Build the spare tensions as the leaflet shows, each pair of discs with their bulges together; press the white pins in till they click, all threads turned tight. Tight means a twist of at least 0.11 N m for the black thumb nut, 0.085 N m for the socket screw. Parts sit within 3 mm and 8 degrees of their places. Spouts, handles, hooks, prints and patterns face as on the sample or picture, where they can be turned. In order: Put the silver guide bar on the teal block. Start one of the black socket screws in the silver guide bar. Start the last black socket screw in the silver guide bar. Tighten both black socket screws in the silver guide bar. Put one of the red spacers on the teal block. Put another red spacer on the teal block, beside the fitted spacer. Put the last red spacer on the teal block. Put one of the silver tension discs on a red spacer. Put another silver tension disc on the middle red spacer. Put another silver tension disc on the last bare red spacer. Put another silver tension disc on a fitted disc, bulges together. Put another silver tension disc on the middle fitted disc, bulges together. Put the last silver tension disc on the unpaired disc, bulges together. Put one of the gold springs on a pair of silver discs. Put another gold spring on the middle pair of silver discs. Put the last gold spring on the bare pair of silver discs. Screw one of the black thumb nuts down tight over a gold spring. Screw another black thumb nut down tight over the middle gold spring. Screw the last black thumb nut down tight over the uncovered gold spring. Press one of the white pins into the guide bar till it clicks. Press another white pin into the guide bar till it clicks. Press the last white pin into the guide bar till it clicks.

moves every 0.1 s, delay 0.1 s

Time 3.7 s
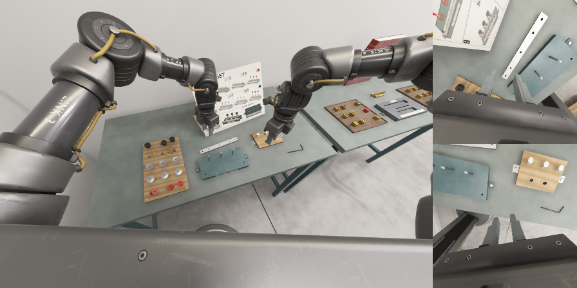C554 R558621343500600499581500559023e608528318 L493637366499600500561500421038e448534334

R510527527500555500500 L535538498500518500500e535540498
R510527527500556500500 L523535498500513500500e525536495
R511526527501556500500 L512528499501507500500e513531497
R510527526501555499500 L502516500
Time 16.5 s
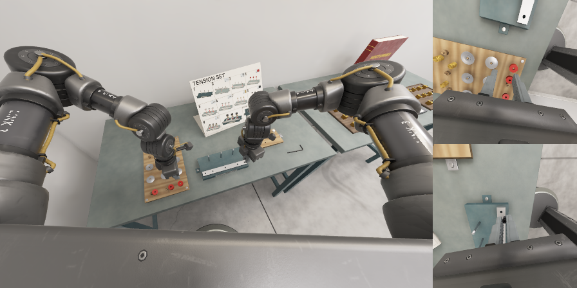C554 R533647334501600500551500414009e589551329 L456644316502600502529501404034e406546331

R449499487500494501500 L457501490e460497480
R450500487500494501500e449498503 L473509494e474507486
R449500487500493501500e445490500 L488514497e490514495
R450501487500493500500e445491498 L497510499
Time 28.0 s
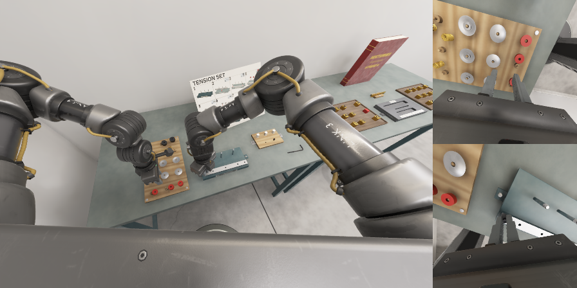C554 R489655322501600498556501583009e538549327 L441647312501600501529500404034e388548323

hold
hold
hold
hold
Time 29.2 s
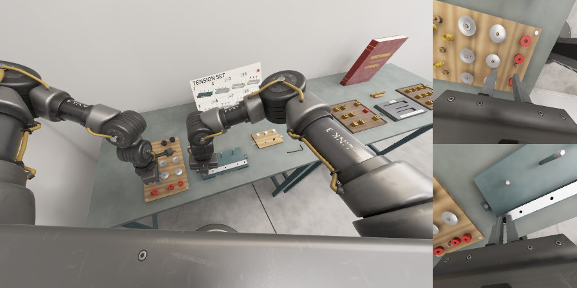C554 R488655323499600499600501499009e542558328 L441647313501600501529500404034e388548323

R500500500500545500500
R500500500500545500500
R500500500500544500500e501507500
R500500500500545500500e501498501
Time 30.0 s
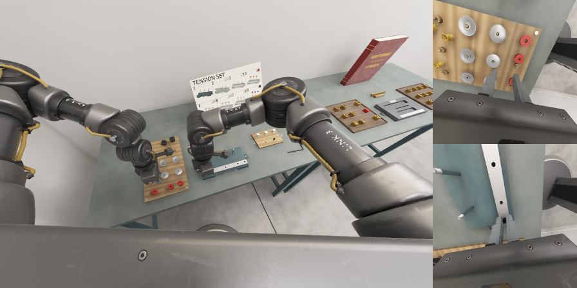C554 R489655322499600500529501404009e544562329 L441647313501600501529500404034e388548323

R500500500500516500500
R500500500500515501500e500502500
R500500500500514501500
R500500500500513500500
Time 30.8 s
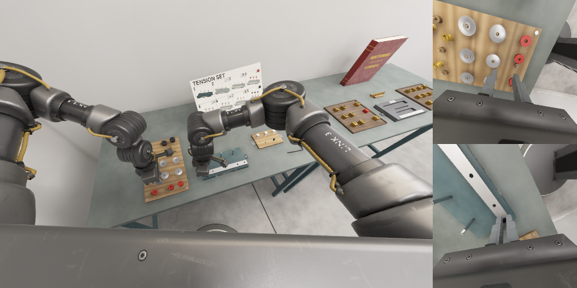C554 R489655322499600501494501400009e545564328 L441647313501600501529500404034e388549323

hold
hold
hold
R501498500
R502487501e499481502
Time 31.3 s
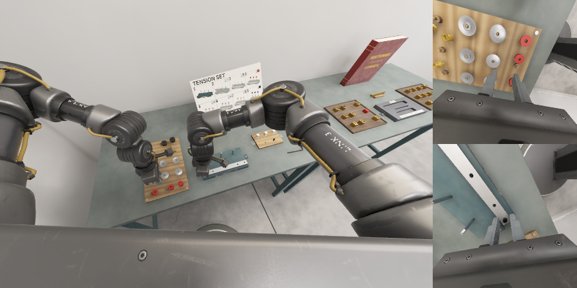C554 R489655322499600501494501400023e545564328 L441647313501600501529500404034e388549323

R506475503500499500500e503469504
R520471511500497500500e519469507
R534476518500495500500e536477508
R544487525500495500500e543484506
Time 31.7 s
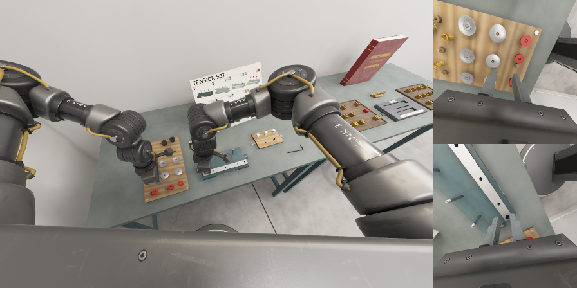C554 R492646325499600501496501400023e548553330 L441647313501600501529500404034e388548323

R548499527500495500500
R548504527499495500500
R546503527500494500500
R548503528500494499500
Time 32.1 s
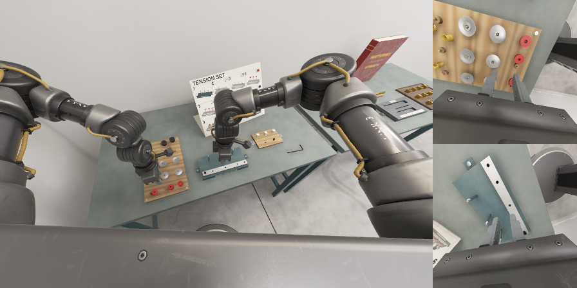C554 R511644335499600501503501400023e566549331 L441647312501600501529500404034e388548323

R547503527500495499500
R548503527500495500500e536494495
R548503527500495500500e535495494
R547504527500495500500e533502493
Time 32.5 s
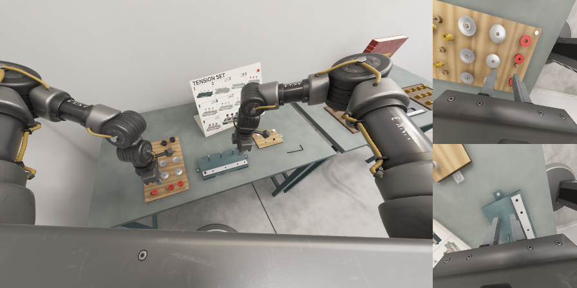C554 R531646347499600500512500401023e583549330 L441648312501600501529500404034e388549323

R547505526500494499500
R547502527500494499500
R548503527500495500500
R547503527501495500500
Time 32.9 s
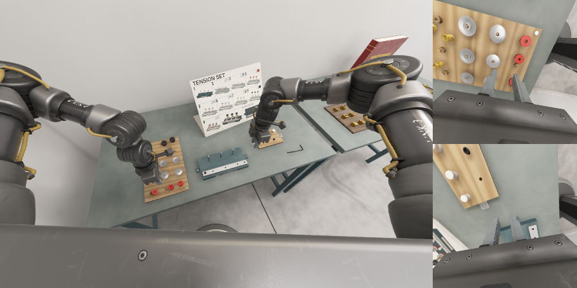C554 R551647358500600500520500402023e595549327 L441647313501600501529500404034e388549323

R548504527501495499500
R547503528500495499500
R544505525500495500500
R532510518500496500500
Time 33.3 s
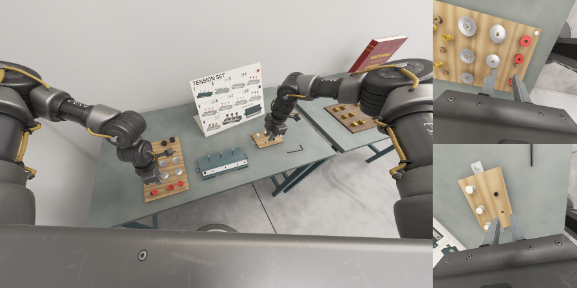C554 R571649369500600500527500404023e601550325 L441647313501600501529500404034e388549323

R517516509
R506512504
R501505501
hold
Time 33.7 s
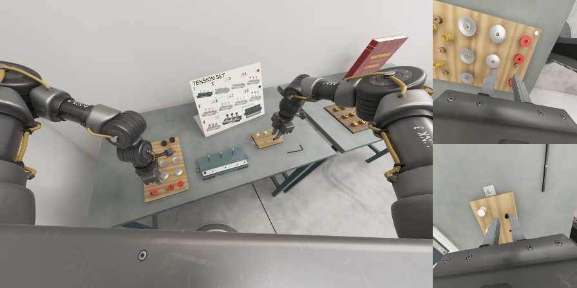C554 R581654374500600499530499405023e601554325 L441647312501600501529500404034e388549323

hold
hold
hold
R499491498e503490500
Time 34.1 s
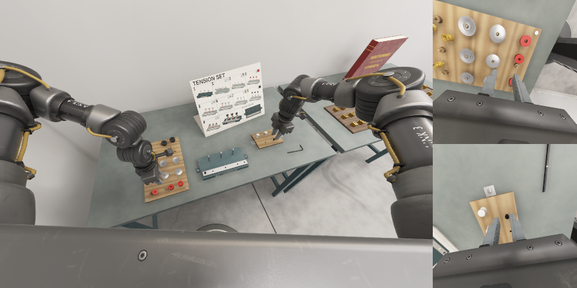C554 R581654375500600500530500405023e601554325 L441647313501600501529500404034e388549323

R498486496501499500500
R498494496
R499507497
R500510498
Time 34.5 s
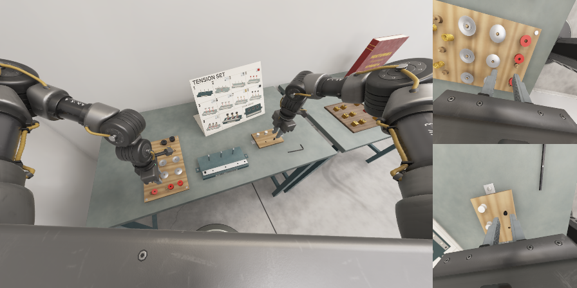C554 R580650374500600501531501405023e603549324 L441646313501600501529500404034e388547323

hold
hold
hold
hold
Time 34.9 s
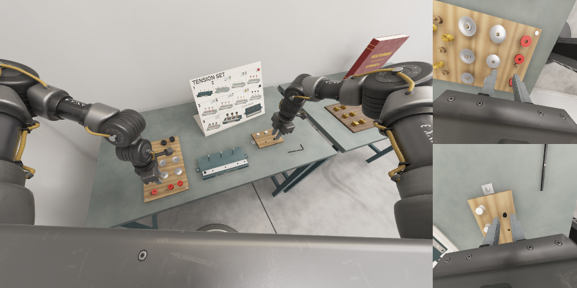C554 R580652373500600501531501405023e602551324 L441646312501600501529500404034e388547323

hold
R501507501500501500500
R502513501
R501515500
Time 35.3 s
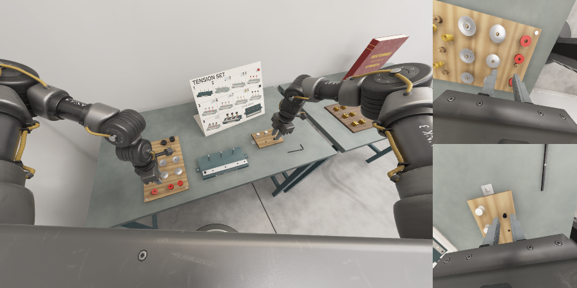C554 R580654373500600501530501405023e602551324 L441646313501600501529500404034e388547323

R500511500
R500506500500500500500
hold
hold
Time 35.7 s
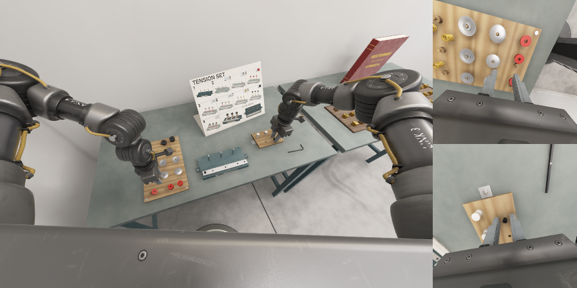C554 R581657373500600500530500405023e601555325 L441646313501600501529500404034e388547323

hold
R500500500500500500477 L500500500500500500485
hold
hold
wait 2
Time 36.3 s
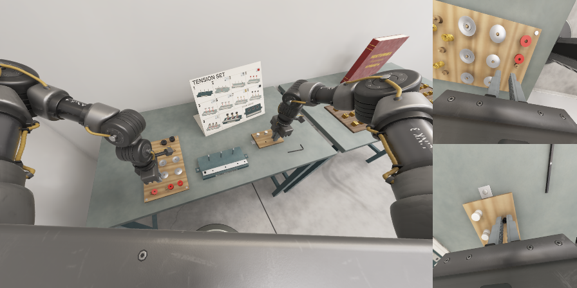C554 R581657373500600500530500405009e601555325 L441646313501600501529500404019e388547323

hold
R498494498500494500500 L504496500500498500500
R495485496500484500500 L511489502500495500500
R490482492500470500500e504486497 L524488505500492500500
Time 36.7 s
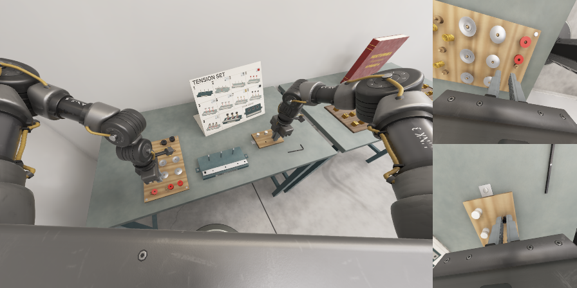C554 R580656373500600500536500407009e601554325 L442645313501600501531500405019e388547323

R485486487500455500500 L538494508500487500500
R480492483500446500500e501489499 L548500510499483500500
R479496482499444500500e497489501 L550502510499482500500
R478497482499444500500e494489502 L550502511500482500500
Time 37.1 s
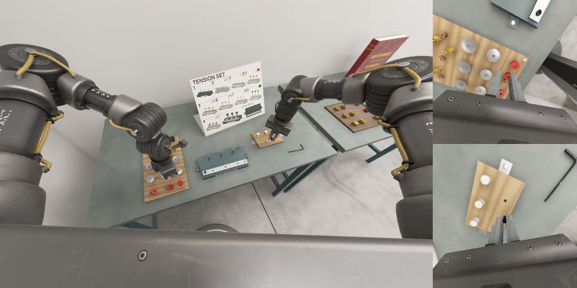C554 R573651367500600501586500448009e603548324 L458643316501600500549500413019e404544330

R477496482500443500500e497493501 L550502511500483500500
R477496481500443500500e496494501 L550503510500483500500
R477496481500443500500e493493502 L550501510500483500500
R478496482499444500500e491495503 L540505508500486500500
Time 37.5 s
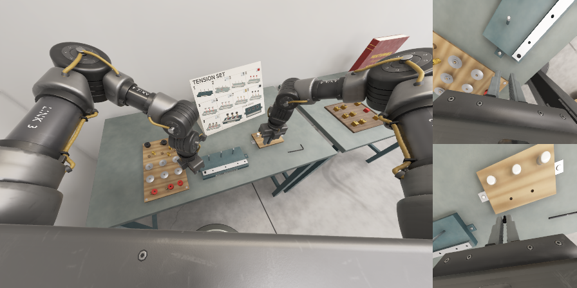C554 R564649360500600501596500528009e601545325 L479644321500600500570500428019e426545336

R477497482499443500500 L523514505500492500500
R477496482500443500500e490493503 L508515502500497500500
R476496482500443500500e490496503 L501509501
R476496482500444500500
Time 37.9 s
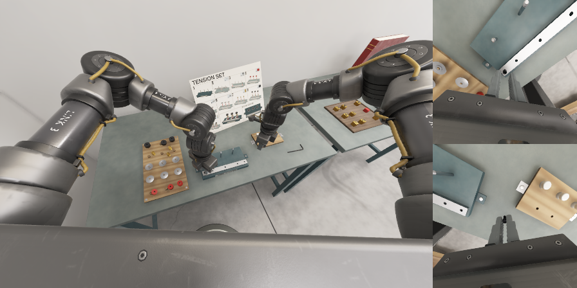C554 R554648352500600500544500590009e596542326 L488649322500600500577500436019e437550336

R478497481500444500500
R478496481499444500500e487494503
R478496482499444500500e487497503
R478497482500443500500
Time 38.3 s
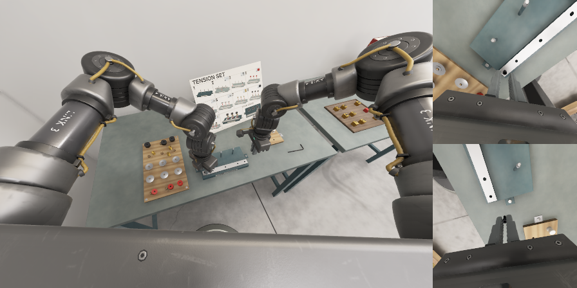C554 R544646344500600500464500593009e591539328 L488648322500600500577500436019e437550336

R477497482500443500500 L500499500
R482500485499455500500
R489505491499475500500
R495509496500490501500
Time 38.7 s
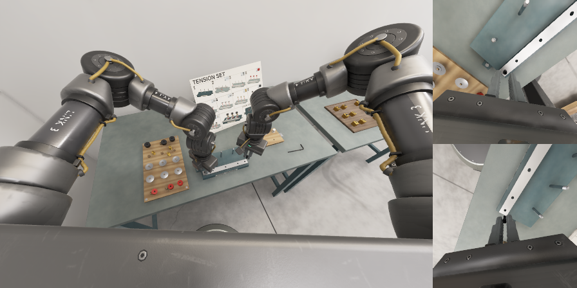C554 R536646338500600500412500547009e583537329 L488648322500600500577500436019e437550336

R499510499
R501508500
R500504500500500500500
hold
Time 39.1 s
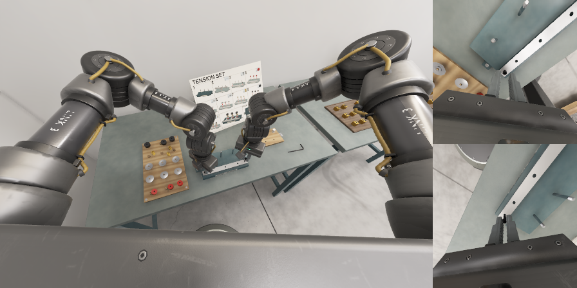C554 R535649337499600500410500543009e582539329 L488648322500600500577500436019e437550336

hold
hold
hold
hold
hold
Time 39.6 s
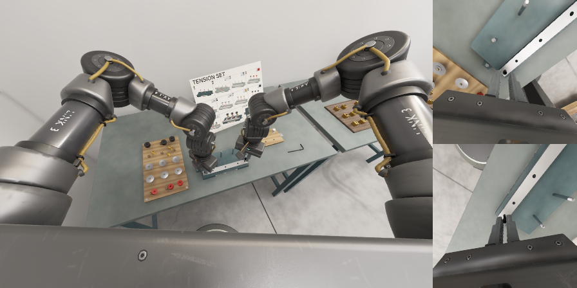C554 R535649337500600500410500543009e582540330 L488648322500600500577500436019e437550336

hold
hold
R501502500506500496500 L500507499
R501505500510500494500 L500513499
R499506499508500495500 L499514499
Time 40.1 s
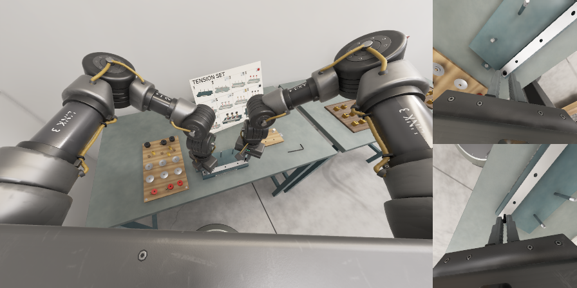C554 R535650337503600505410500543009e580539330 L488650322500600500577500436019e437551336

R499505500 L499510500
R500503500 L500506500
R501502500
hold
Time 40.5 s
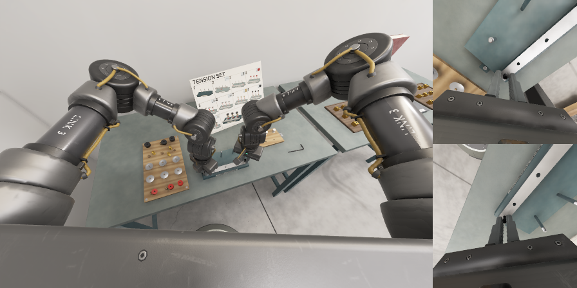C554 R536652337506599510410501543009e576541330 L488654322500600500577500436019e437555336

hold
L499500500
hold
hold
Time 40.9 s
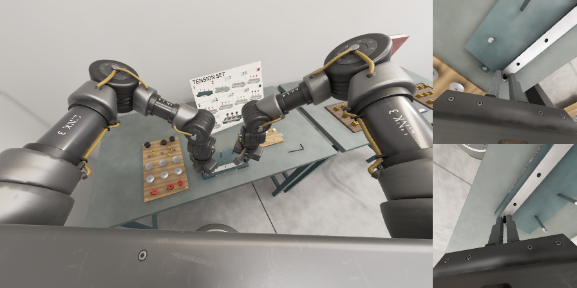C554 R536652337506599510410501543009e576541331 L488654322500600500577500436019e437555336

L500500500
hold
hold
R500502500
R499504500
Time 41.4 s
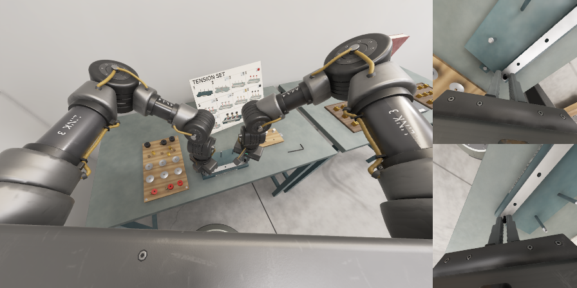C554 R535652337506599510410501543009e576541330 L488654322500600500577500436019e437555336

R499505500
R500505500
hold
hold
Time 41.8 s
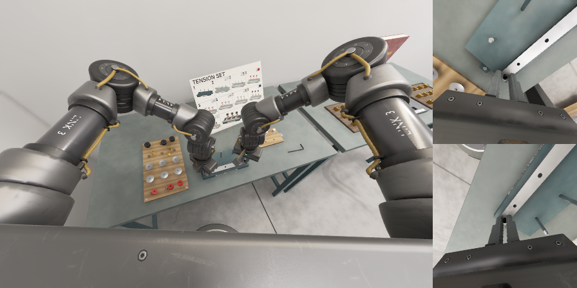C554 R535654337506599510410501543009e576542331 L488654322500600500577500436019e437555336

L500500500500500500482
hold
hold
hold
hold
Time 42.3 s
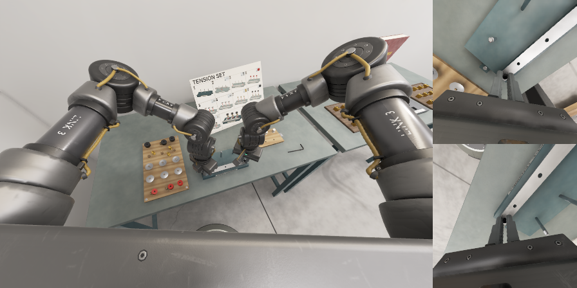C554 R535654337506599510410501543009e576542331 L488654322500600500577500436010e437555336

hold
R500502500500512500500 L499500501500512500500
R501502500500534500500e505516501 L499500501501536500500e504490501
R501502500500550500500 L499500501501553500500
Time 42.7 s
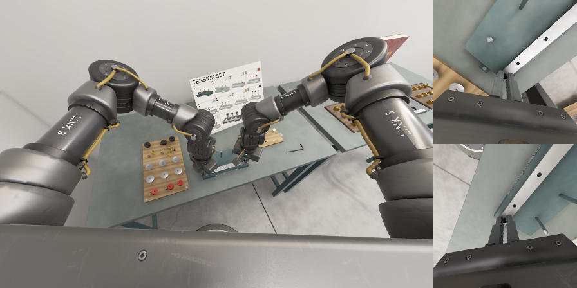C554 R535654337506599509413501548009e576543331 L488654322500600500573500431009e437555336

R501502499500556501500 L499500501501559501500
R501502499500557500500 L499500501501560501500
R500502499500557500500 L499500500501560501500e507487500
R500502499500558500500 L499500500501561501500
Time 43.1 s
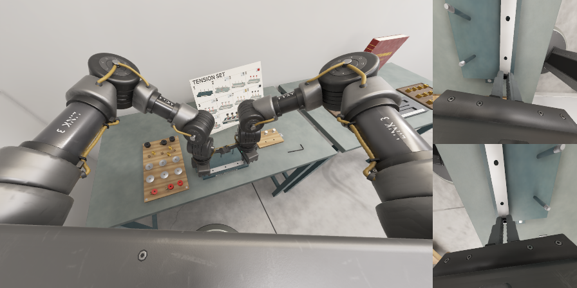C554 R535654337511599503470501595009e577550331 L488654322500600500501500400009e439551336

R500502499500558500500e504508500 L499500500501560501500
R500502499500558500500 L500500500500560501500
R500502499500557500500 L499499500500560501500e507489499
R500501499500557500500 L499499500500560500500
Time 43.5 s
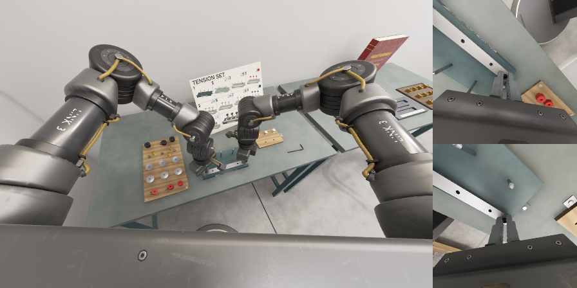C554 R535654337509599494550501587009e579554331 L488655322500600500424500435009e442547336

R500501499500557500500e515512497 L499499500501560500500e499498500
R500501499500558500500e515508497 L499499500501560501500
R499501500500558500500 L499499500501560501500e501499500
R499501500500557500500 L499499500501560501500e499503500
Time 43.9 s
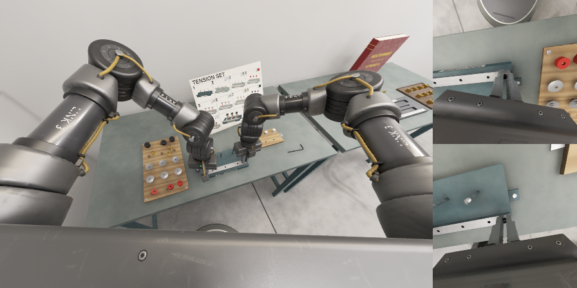C554 R535654337502599489598501522009e586558329 L488654322501600500401501517009e443545336

R499501500500557500500 L499499500500560501500
R499501500500558500500 L499499500500560500500e499499500
R500501500500558500500 L499499500500560500500e499500500
R500501500500558500500 L499499500501560500500
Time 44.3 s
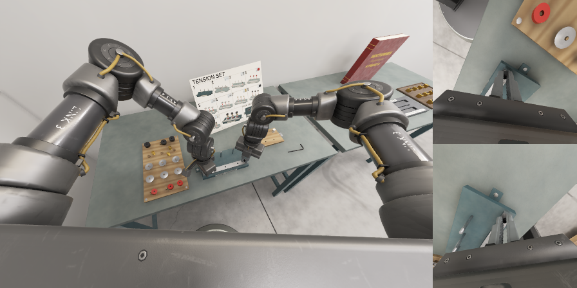C554 R535654337493599492582501443009e593563327 L488654322501600500449500586009e443545336

R500501500500557500500e510506496 L499499500501559501500e499500501
R500501501500556500500e506499498 L499499500501559501500
R500501501500557500500 L499499500500560501500
R500501501500557500500e500501500 L499499500500548501500
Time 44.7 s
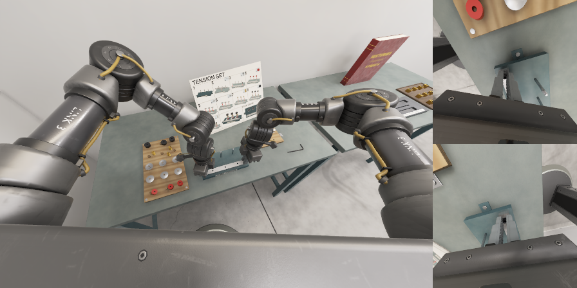C554 R535654337489599500514501401009e598566325 L488655322501600501533499594009e443545336

R500501501500557500500e497497502 L499499500500524500500
R500501501500557500500e492493504
R500501501500557500500e489491505 Le498502500
R501501500500545500500
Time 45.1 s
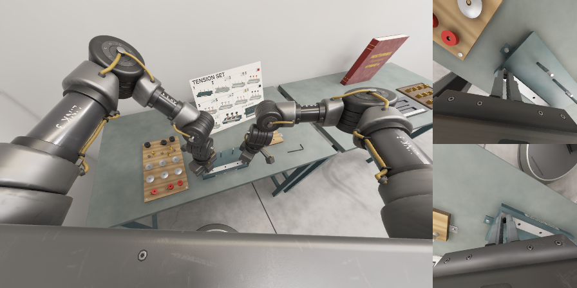C554 R535654337492599508436501423009e596565326 L488655322501600500570499572009e444543336

R500501500500523500500
R500501500500507500500
hold
hold
